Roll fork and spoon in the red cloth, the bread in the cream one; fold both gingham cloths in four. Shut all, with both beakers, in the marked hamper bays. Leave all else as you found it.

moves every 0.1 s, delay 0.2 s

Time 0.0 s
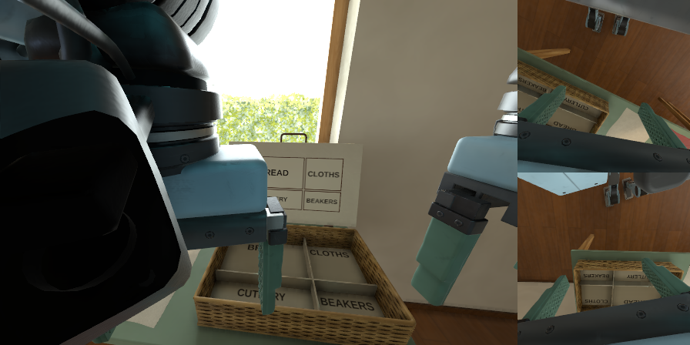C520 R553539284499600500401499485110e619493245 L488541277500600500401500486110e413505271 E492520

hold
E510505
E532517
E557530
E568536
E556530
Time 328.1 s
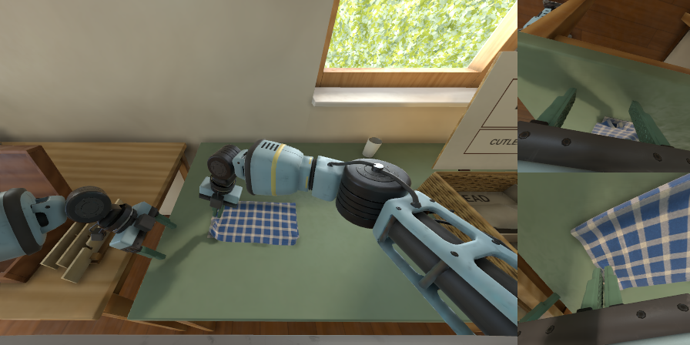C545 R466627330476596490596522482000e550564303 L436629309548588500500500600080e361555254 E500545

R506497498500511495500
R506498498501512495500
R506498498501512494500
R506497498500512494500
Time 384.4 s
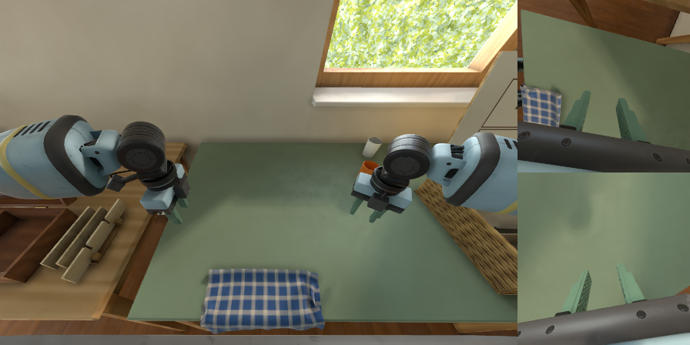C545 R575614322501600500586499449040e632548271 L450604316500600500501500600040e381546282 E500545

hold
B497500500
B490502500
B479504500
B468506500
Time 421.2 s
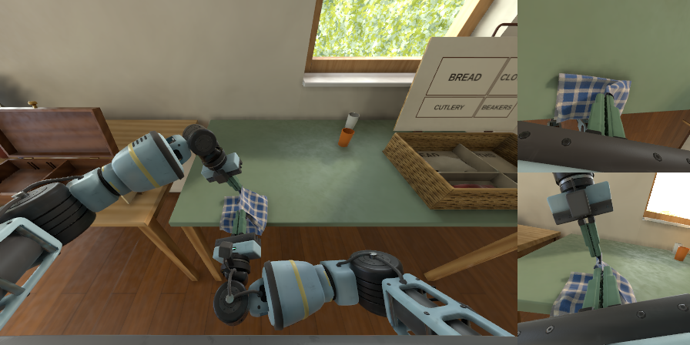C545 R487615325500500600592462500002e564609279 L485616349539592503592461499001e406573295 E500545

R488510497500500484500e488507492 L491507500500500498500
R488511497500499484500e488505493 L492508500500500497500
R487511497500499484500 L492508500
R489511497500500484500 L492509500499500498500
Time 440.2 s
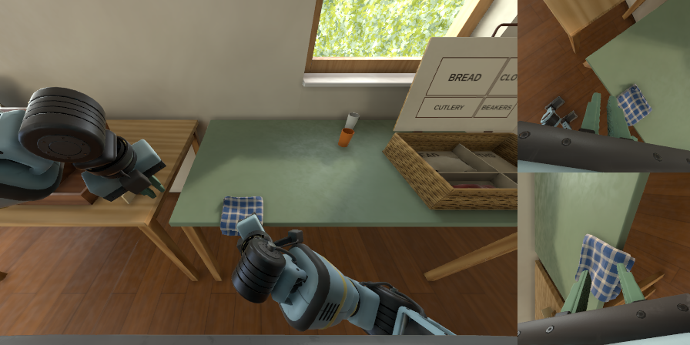C545 R499619318497569572548564440040e568619267 L441584319500596529573480565011e373553273 E500545

R503498508491488493500
R502500508491486494500
R501501508491486494500
R501501507492486494500
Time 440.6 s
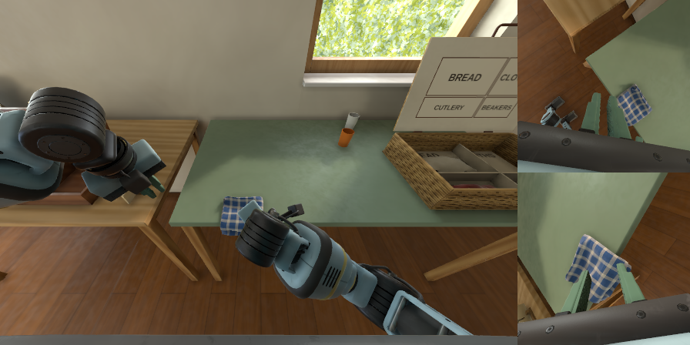C545 R501616320498579561562549439040e566614273 L441584319500596529573480565011e373553273 E500545

R502500507492486495500
R502500507491486495500
R502500508491486494500
R501500507492486494500e504484515
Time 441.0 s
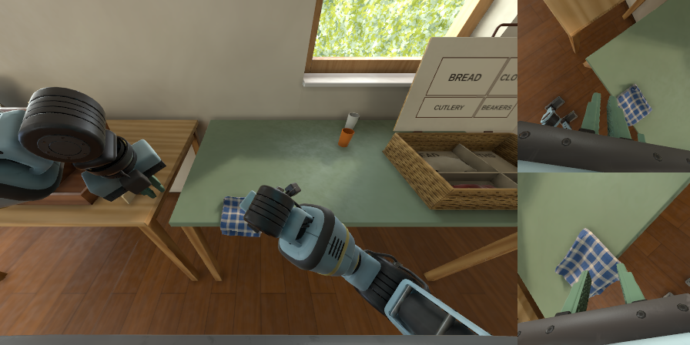C545 R501617323494587550578535449040e568610278 L441584319500596529573480565011e373553273 E500545

R502500507492486494500e508480518
R502499508491486494500e509477519
R503500507491487495500e508476519
R502499507492487495500e507476517
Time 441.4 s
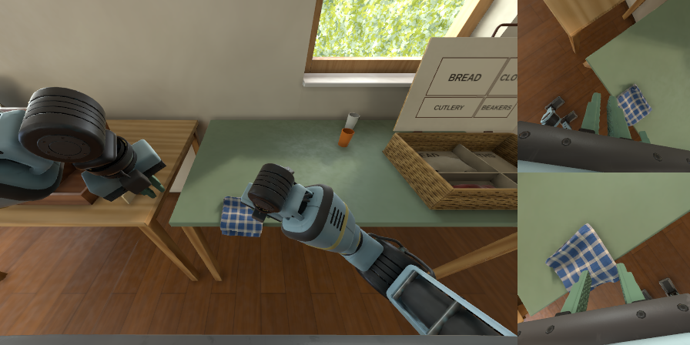C545 R502617327493593535592520465040e570603285 L441584319500596530573480565011e373553273 E500545

R503500507492486494500e505475516
R503499508491486494500e503474516
R503500507491487495500e502475514
R502499506493489496500e501477512
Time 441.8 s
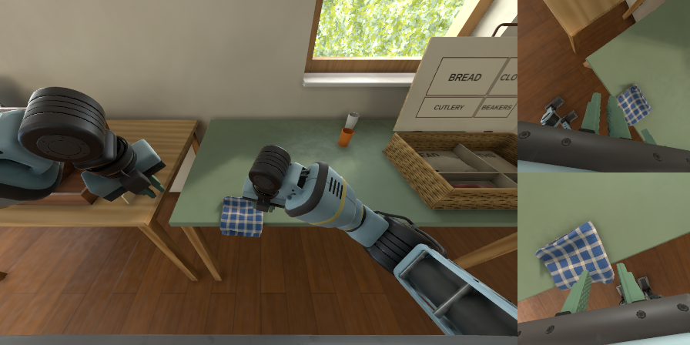C545 R503617330495598522598509483040e573593292 L441584319500596530573480565011e373553273 E500545

R502498504495491497500e501480510
R501500502497495498500e501489505
hold
hold
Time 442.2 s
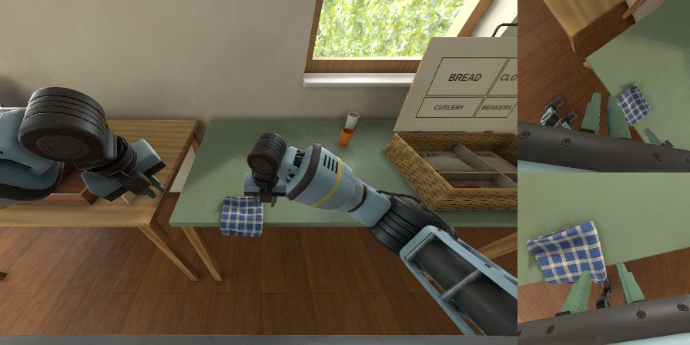C545 R504616333499599510600501500040e573583298 L441584319500596529573480565011e373553273 E500545

hold
R498505501500500500503
R497511501e500498501
R495517501e500496502
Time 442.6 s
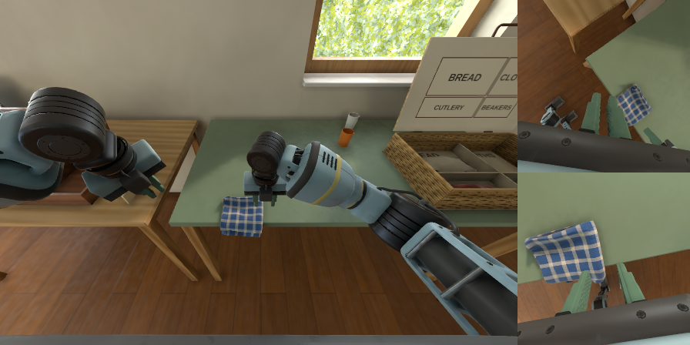C545 R504616333500600510600500501040e573582298 L441584319500596529573480565011e373553273 E500545

R494520503501501500500e498500500
R494523502
R495523501
R498520501
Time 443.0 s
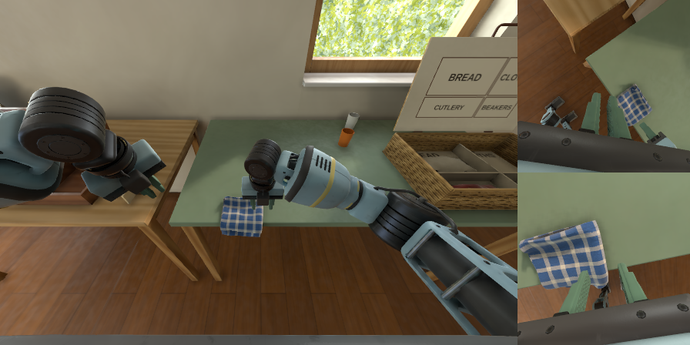C545 R502623334500599510600500500043e573581298 L441584319500596529573480565011e373553273 E500545

R499515500
R500508500
hold
hold
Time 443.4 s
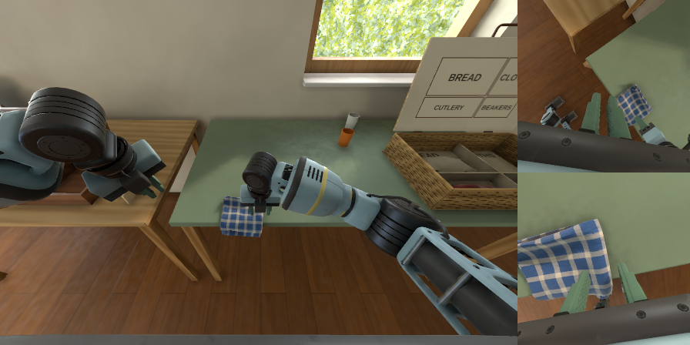C545 R501632334500599510600500500043e572585297 L441584319500596529573480565011e373553273 E500545

R500501500
R500503500
R500505500
R500506500
R500506500
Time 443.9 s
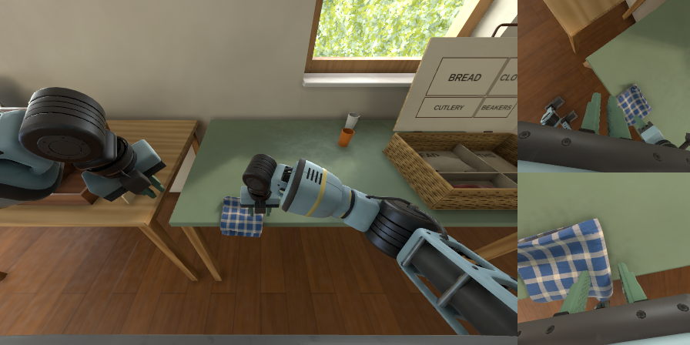C545 R501633334500599510600500500043e572585297 L441584319500596529573480565011e373553273 E500545

R500505500
hold
hold
hold
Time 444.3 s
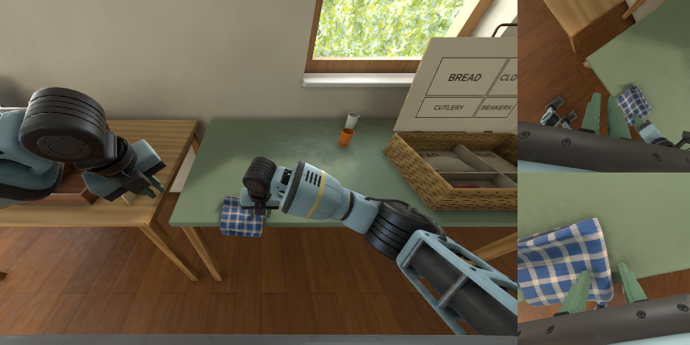C545 R501635334500599510600500500043e571586296 L441584319500596529573480565011e373553273 E500545

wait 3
R500501500
R500502500
R500503500
R500504500
R500504500499499500492
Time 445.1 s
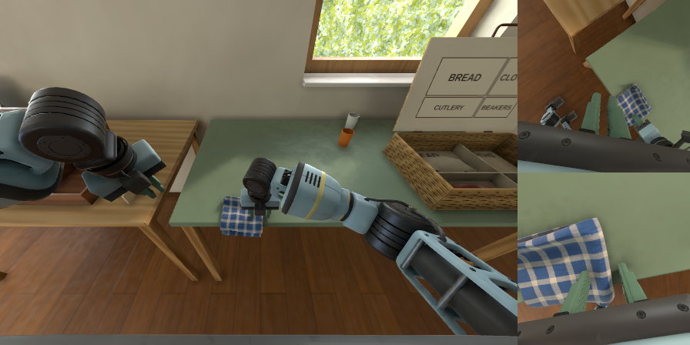C545 R501636334500599510600500500043e571587296 L441584319500596529573480565011e373553273 E500545

hold
R501503500500500499500
hold
R501503500500500499493
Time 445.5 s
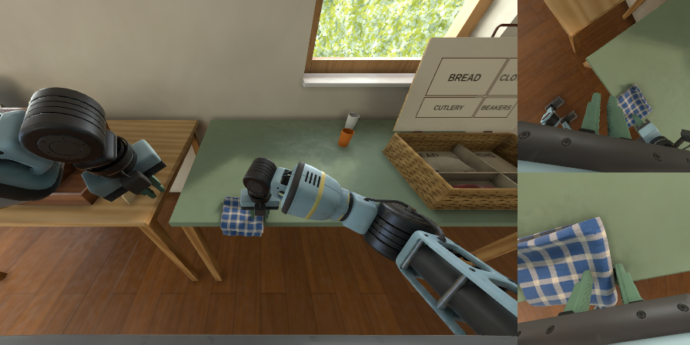C545 R501636334499600510600501501035e571587296 L441584319500596530573480565011e373553273 E500545

hold
hold
hold
R502504500500501499493
R502503500
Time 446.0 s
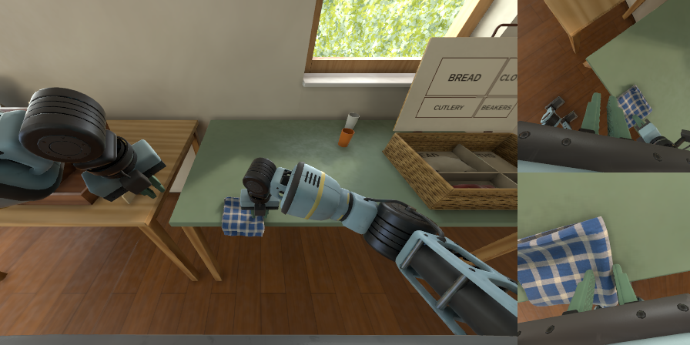C545 R501636334499599510600500501028e571587296 L441584319500596529573480565011e373553273 E500545

hold
hold
R501504500500500500492
R501503500
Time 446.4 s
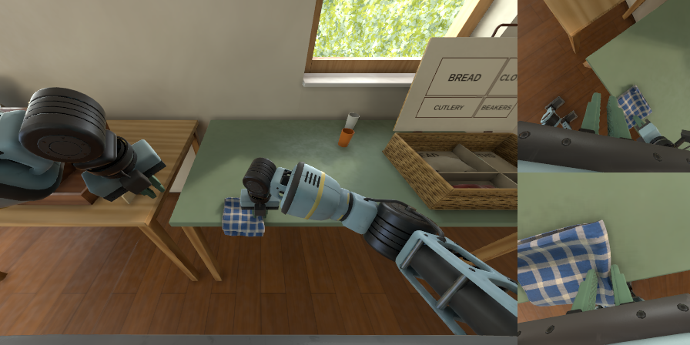C545 R501636334500599510600500500021e571587296 L441584319500596530573480565011e373553273 E500545

hold
hold
R500504500500500499495
hold
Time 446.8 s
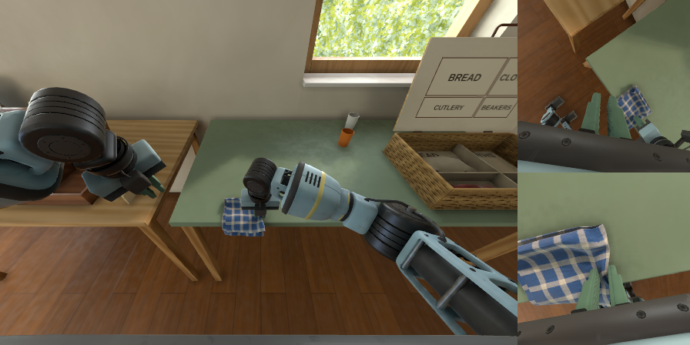C545 R501636334500599510600500500014e571587296 L441584319500596530573480565011e373553273 E500545

R500503499500500500497
hold
hold
hold
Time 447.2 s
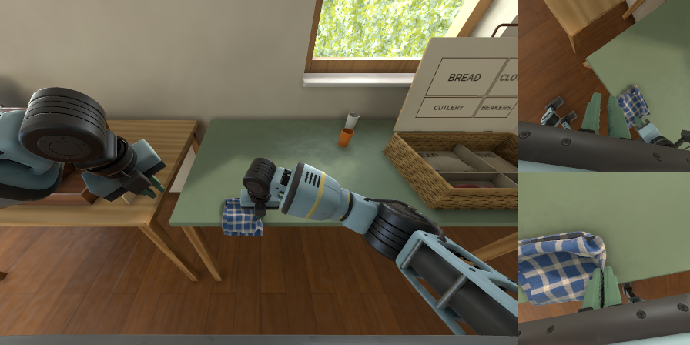C545 R501636334500599510600500500003e571587296 L441584319500596530573480565011e373553273 E500545

R500504500
hold
hold
R500503500
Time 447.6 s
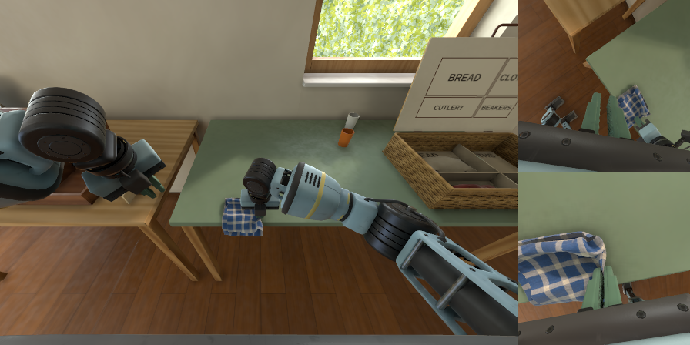C545 R501636335500599510600500500003e571587296 L441584319500596530573480565011e373553273 E500545

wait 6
R500504499
hold
hold
R500503500
hold
hold
hold
hold
R500504500
hold
R500503499
hold
R500503500499500500495
hold
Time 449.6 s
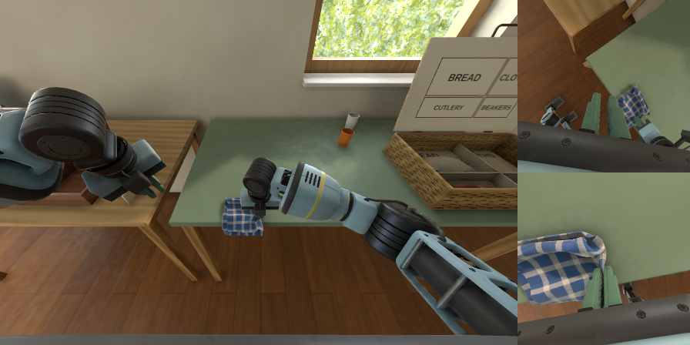C545 R501636334500599510600500500003e571587296 L441584319500596530573480565011e373553273 E500545

R500504500
hold
R500503499
hold
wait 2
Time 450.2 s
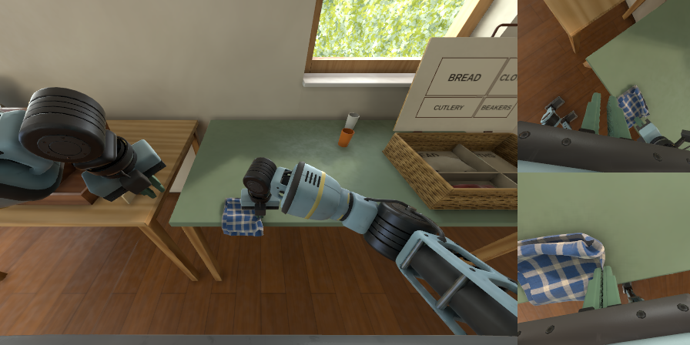C545 R501636334500600510600500500002e571587296 L441584319500596530573480565011e373553273 E500545

R500500500
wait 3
R500500500500500500511
hold
hold
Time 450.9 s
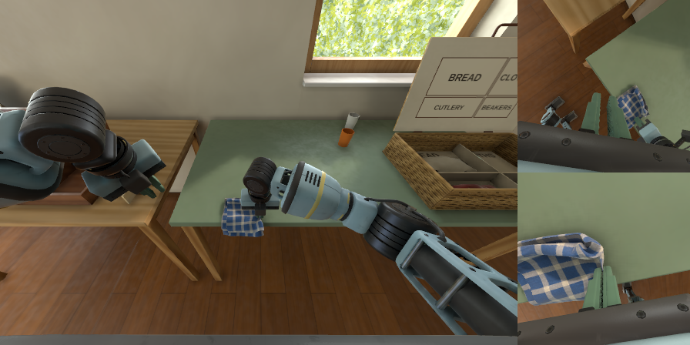C545 R501636334500600510600500500002e571587296 L441584319500596530573480565011e373553273 E500545

hold
R500501500500500500507
hold
R500500500500500500507
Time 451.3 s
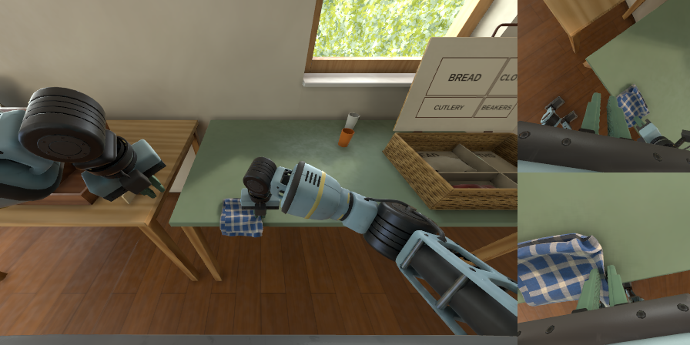C545 R501636334500600510600500500013e571587296 L441584319500596530573480565011e373553273 E500545

hold
R500500500500500500507
hold
R500501500500500500506
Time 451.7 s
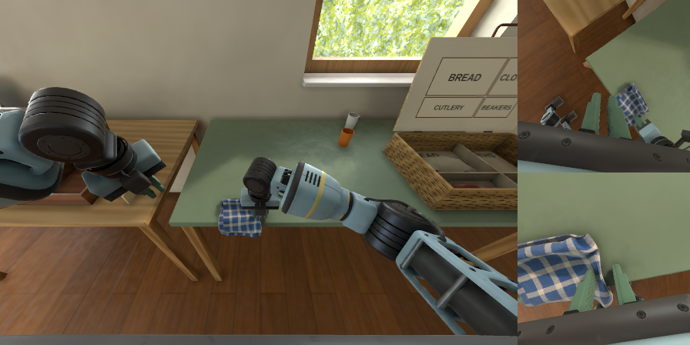C545 R501636334500600510600500500026e571587296 L441584319500596530573480565011e373553273 E500545

hold
R500500500500500500506
hold
hold
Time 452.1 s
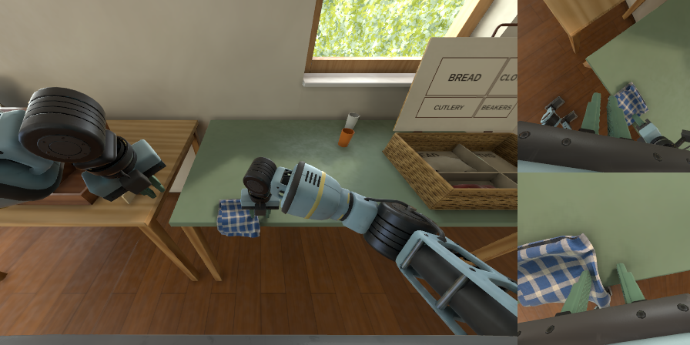C545 R501636334500600510600500500039e571587296 L441584319500596530573480565011e373553273 E500545

hold
hold
hold
hold
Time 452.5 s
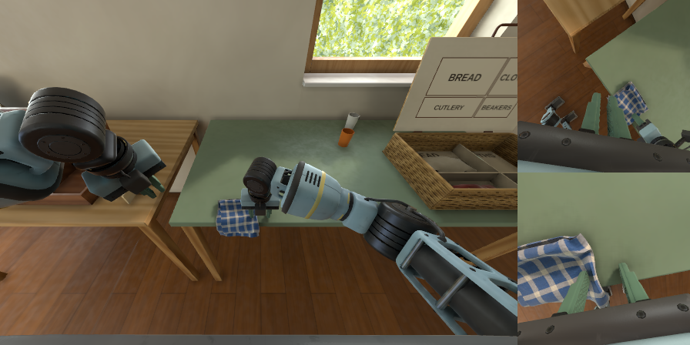C545 R501636334500600510600500500045e571587296 L441584319500596529573480565011e373553273 E500545

hold
hold
R500496500501499500504
R499491500500499499500
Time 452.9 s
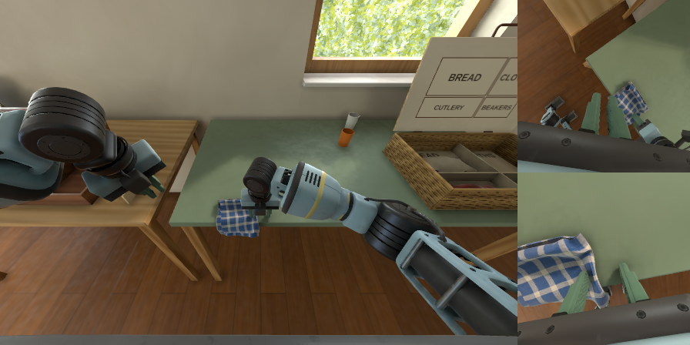C545 R501636334500600510600500500045e571587296 L441584319500596529573480565011e373553273 E500545

R494485500499500499500
R488483501497500500500
R482485502496499500500
R477491501496497500500
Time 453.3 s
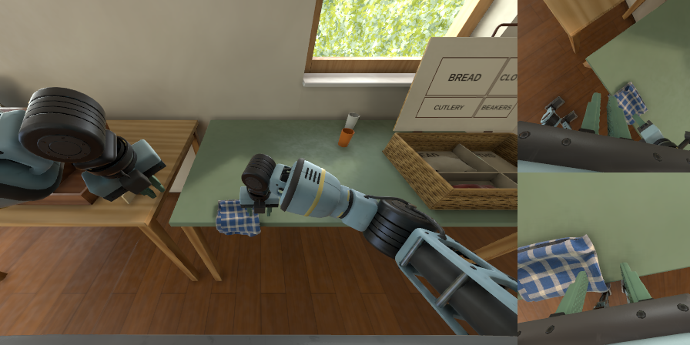C545 R500632334500600509600499501049e570585297 L441584319500596529573480565011e373553273 E500545

R474496501497496500500
R474499502497495500500
R474501501497495500500
R476504501498495500500
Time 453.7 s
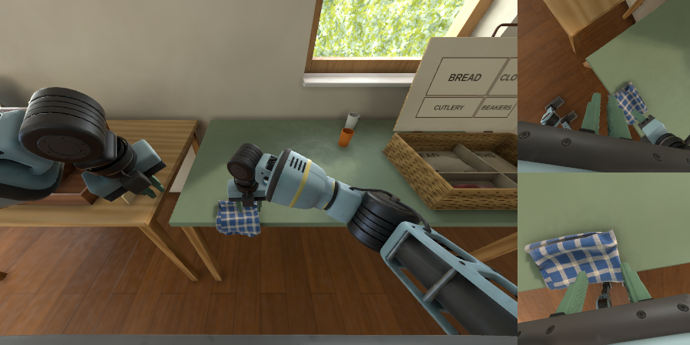C545 R491628335500600504600500505049e560581299 L441584319500596529573480565011e373553273 E500545

R481512502
R488519502
R495520501500500500500
R499516500
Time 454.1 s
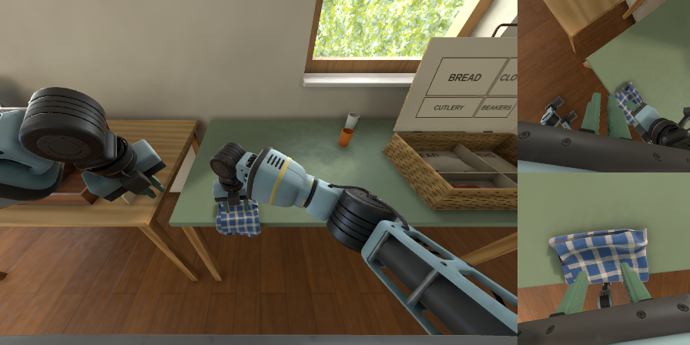C545 R481630335500600500599500511049e549579298 L441584319500596529573480565011e373553273 E500545

R500509500
hold
hold
hold
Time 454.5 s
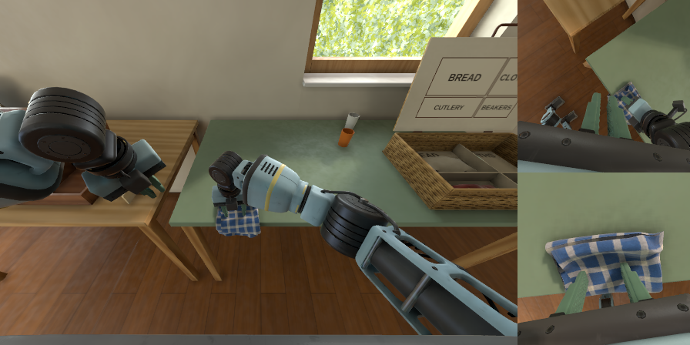C545 R479636336500600501599500511049e547582297 L441584319500596530573480565011e373553273 E500545

hold
R500503499
hold
hold
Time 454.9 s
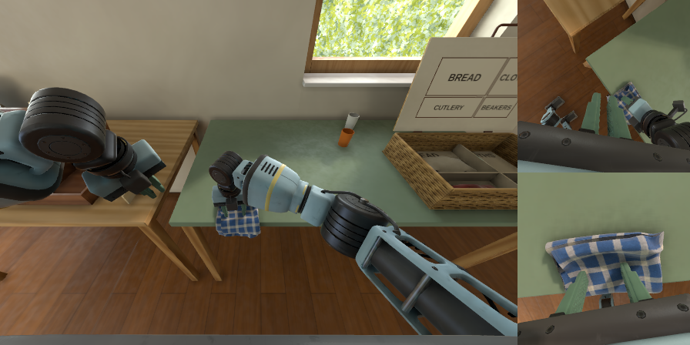C545 R479636336500600501599500511049e547582297 L441584319500596530573480565011e373553273 E500545

hold
hold
hold
hold
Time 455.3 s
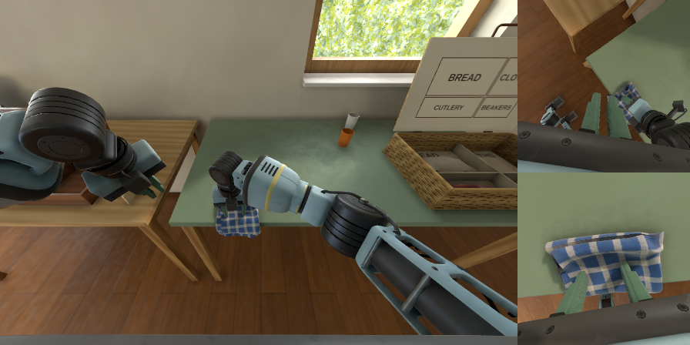C545 R479636336500600501599500511049e547582297 L441584319500596529573480565011e373553273 E500545

hold
R500502500
R500501500
hold
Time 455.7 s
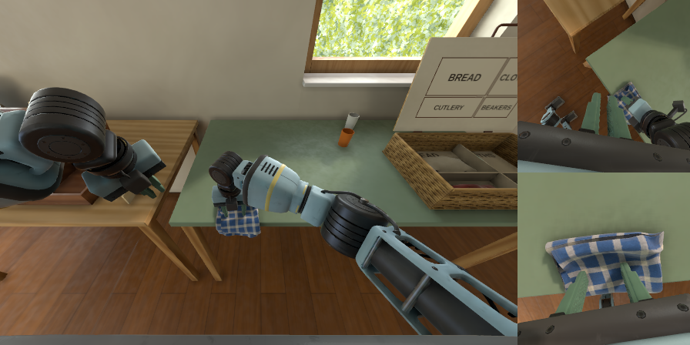C545 R479636336500600501599500511049e547582297 L441584319500596530573480565011e373553273 E500545

R500501502
R501501505500501500500
R501501509500502500500
R501501512500502499500
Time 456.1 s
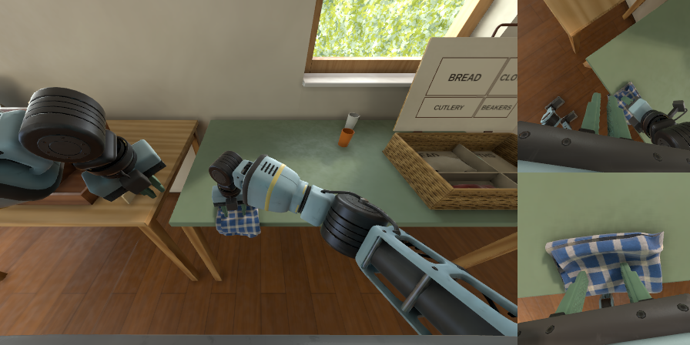C545 R479636336500600500599500511049e546581297 L441584319500596529573480565011e373553273 E500545

R501501514500503499500
R501501515500503500500
R501501514500503500500
R502501513500505500500
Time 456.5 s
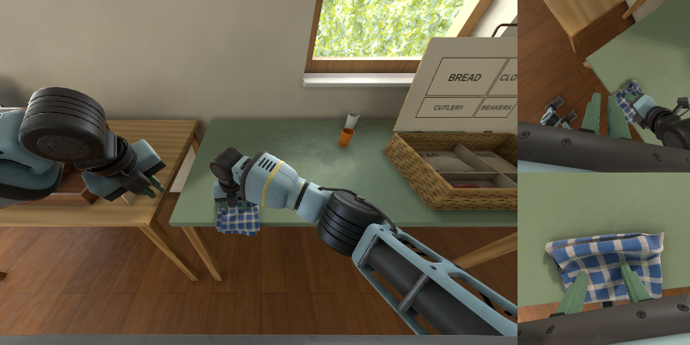C545 R480636340501600500600499509049e544579297 L441584319500596530573480565011e373553273 E500545

R503501511500509500500
R504501509500512500500
R505501509500514500500
R506501509500514499500
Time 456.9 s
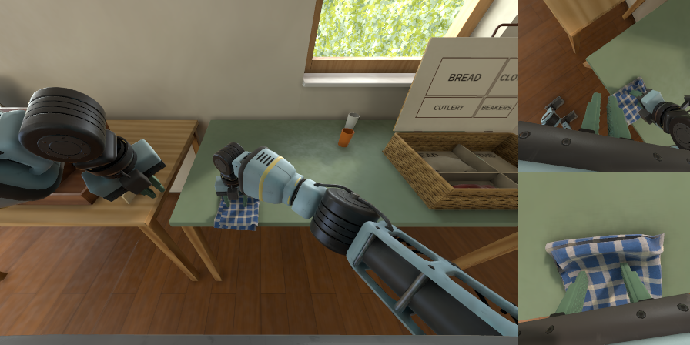C545 R480636346500600500600500500049e540577297 L441584319500596530573480565011e373553273 E500545

R506501508501515499500
R505501508501515500500
R505501508500515500500
R505501508500514499500
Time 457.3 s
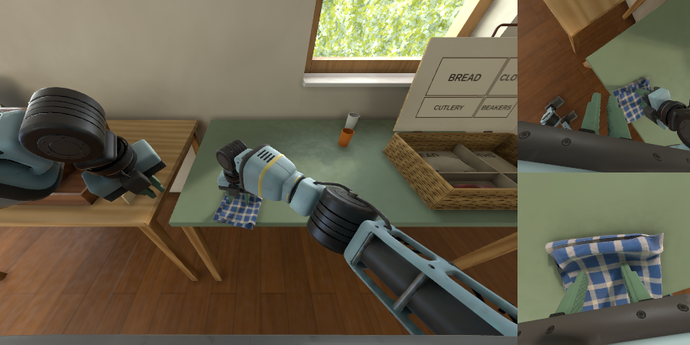C545 R482636349500600500598500480049e539576297 L441584319500596530573480565011e373553273 E500545

R505501506500514499500
R506501505500515500500
R507501503500515500500
R506501501500515500500
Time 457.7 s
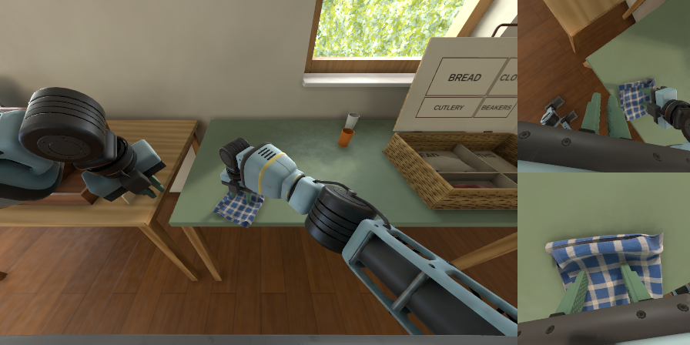C545 R484636352500600500592500460049e538575297 L441584319500596530573480565011e373553273 E500545

R506501500500514499500
R506501499500514499500
R506501499500515500500
R506501500500515500500
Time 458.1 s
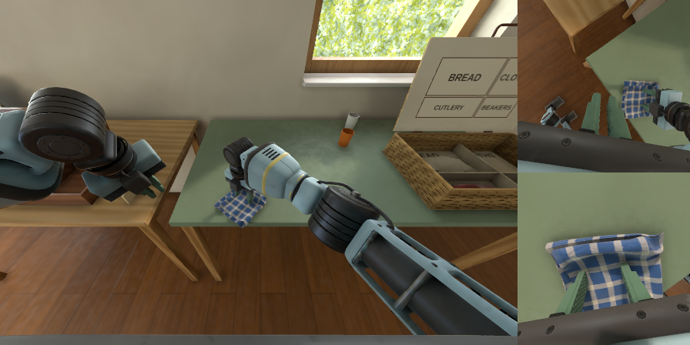C545 R486636353500600500581500441049e540576297 L441584319500596530573480565011e373553273 E500545

R506501500499514500500
R506501499499514500500
R506501499500515499500
R506501499500515499500
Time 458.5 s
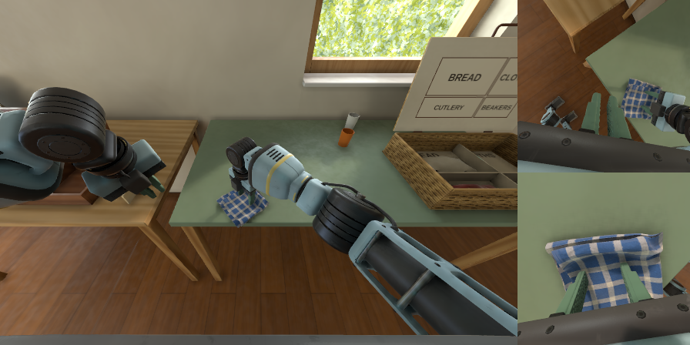C545 R488636352500600500567500426049e542578297 L441584319500596530573480565011e373553273 E500545

R505501498500514500500
R505501497500514500500
R505501496500515500500
R505501495499515500500
